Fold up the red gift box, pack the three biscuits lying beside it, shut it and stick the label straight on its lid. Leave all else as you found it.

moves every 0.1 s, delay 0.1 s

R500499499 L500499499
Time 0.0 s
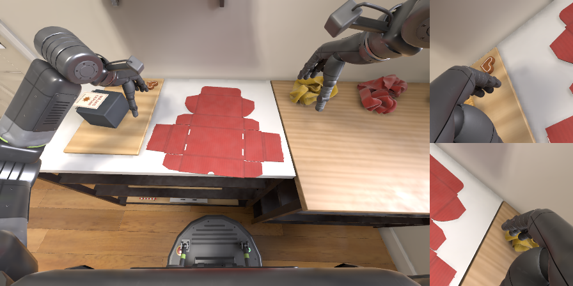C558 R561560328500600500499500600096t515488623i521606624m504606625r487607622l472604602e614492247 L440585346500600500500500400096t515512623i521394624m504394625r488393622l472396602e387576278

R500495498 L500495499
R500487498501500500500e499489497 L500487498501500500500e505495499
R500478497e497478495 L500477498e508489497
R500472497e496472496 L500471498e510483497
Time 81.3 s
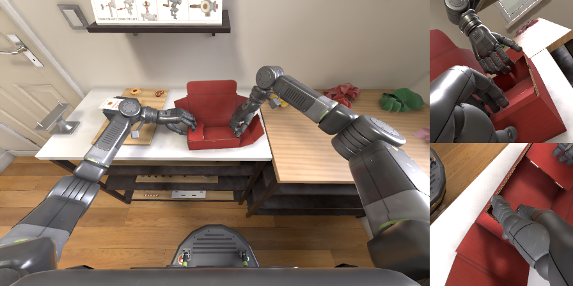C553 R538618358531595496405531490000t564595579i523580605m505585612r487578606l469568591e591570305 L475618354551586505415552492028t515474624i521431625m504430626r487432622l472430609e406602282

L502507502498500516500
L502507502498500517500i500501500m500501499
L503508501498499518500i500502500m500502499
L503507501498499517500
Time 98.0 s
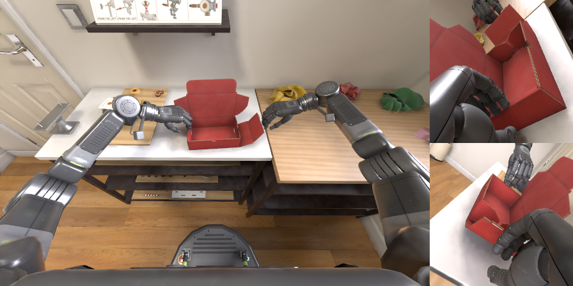C553 R560617359463593498407463496015t515532624i521562626m504562625r487562622l472564609e608581289 L469615354520595523405525479024t515473624i521433626m504435625r487433622l472431609e395594279

R475511498500500509500
R473499498
R476489498500500503500 Lm499473505
R480487498500500504500
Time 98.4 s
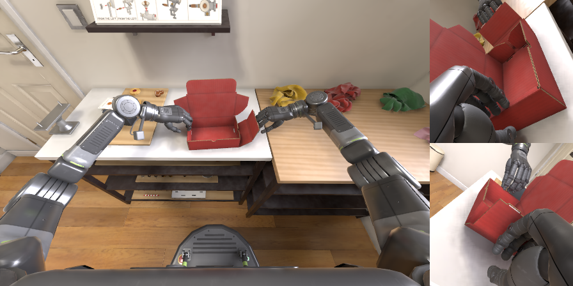C553 R551621359454589498411454497015t515532624i521562626m504562625r487562622l472564609e604586289 L469615354520595523405525479024t515473624i521433625m504435625r487433622l472431609e395594279

R480488498499500507500 Li499524491
R475487498499500511500
R469488498499500514500e491510500
R467492497500500514500e489512499 Li498524491
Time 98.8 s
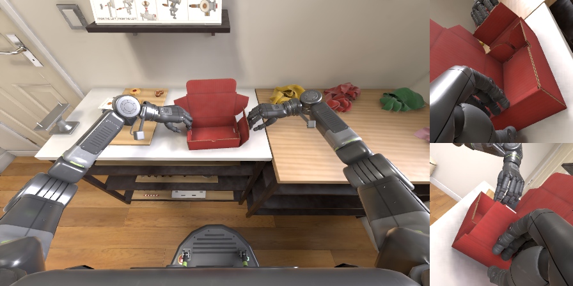C553 R541615358446584498416446497014t515532624i521562626m504561625r487562622l472564609e602588289 L469615354520595523405525479024t515473624i522433626m504435625r487433622l472431609e395594279

R470497498500500512500 Lm499472505
R478502498
R487505500
R490506501500500498500i500503501
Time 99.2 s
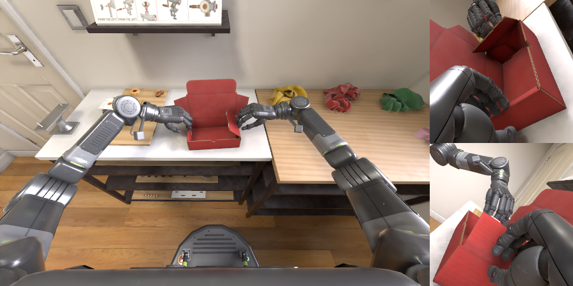C553 R530614357433574497426433497013t515532624i521559625m504562625r487562622l472564609e598593289 L469615354520595523405525479024t515473624i521433626m504435625r487433622l472431609e395594279

R492508502500500494500i500503501
R493510502500500491500 Li499525491m500472505
R495511502500500489500t500494500i500505500m500507502r500505500l500505500
R496510501500500487500t500493500i500505500m500508502r500506500l500506500
